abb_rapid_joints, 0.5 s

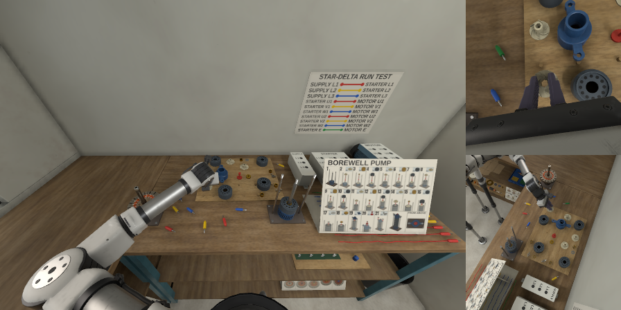R joints -90 82 91 119 127 72 -56, 724 266 76, 53 23 -82, 40 -92 -1, 18. Torso joints 637. Base. Camera 255 21 624, 78 19 -59, 24 -97 0
MoveAbsJ [-90.1,81.7,91.3,119.0,126.8,72.1,-55.9], vmax, fine, tool0;
g_MoveTo 18.1;
Set_torso [636.9];
Set_base [0.0,0.0,0.0];

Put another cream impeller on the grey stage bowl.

MoveAbsJ [-86.9,88.0,80.5,132.6,117.2,84.4,-65.9], vmax, fine, tool0;
g_MoveTo 8.2;
Set_base [-0.1,-0.1,0.0];
